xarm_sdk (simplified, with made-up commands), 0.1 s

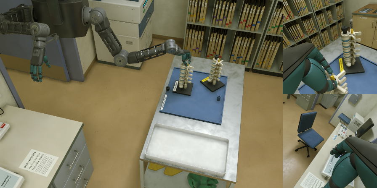R 591 72 589, 3 2 -100, 99 -12 3, 96, tips 15 -12 123, 21 106 124, 4 106 125, -13 107 122. L 82 864 269, 18 30 -94, 82 -57 -2, 8, tips 15 -30 124, 16 -64 125, 7 -43 70, -10 -41 63. Base. Camera 1668 710 1604, -68 -8 -72, -9 100 -2
right.set_servo_cartesian([591.4, 72.1, 589.5, 178.5, -1.6, 83.4])
right.set_gripper_position(850)
right.move_thumb(15.0, -12.0, 123.1)
right.move_index(21.1, 105.7, 124.2)
right.move_middle(4.0, 106.3, 125.3)
right.move_ring(-12.5, 106.7, 121.6)
left.set_servo_cartesian([82.1, 863.6, 268.6, -178.6, -20.7, 54.7])
left.set_gripper_position(71)
left.move_thumb(15.0, -30.2, 124.3)
left.move_index(15.7, -63.7, 125.0)
left.move_middle(6.5, -42.7, 69.9)
left.move_ring(-9.8, -41.4, 62.6)
base.move(0.0, 0.0, 0.0)

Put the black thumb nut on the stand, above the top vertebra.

right.set_servo_cartesian([591.4, 72.2, 589.5, 178.5, -1.6, 83.4])
right.move_thumb(14.9, -12.0, 123.1)
left.set_servo_cartesian([82.1, 863.6, 281.6, -178.6, -20.7, 54.7])
left.move_thumb(15.1, -30.4, 124.3)
left.move_index(15.6, -63.5, 125.0)
left.move_middle(5.7, -43.3, 73.4)
left.move_ring(-9.8, -40.4, 65.6)
base.move(0.2, -0.1, 0.0)
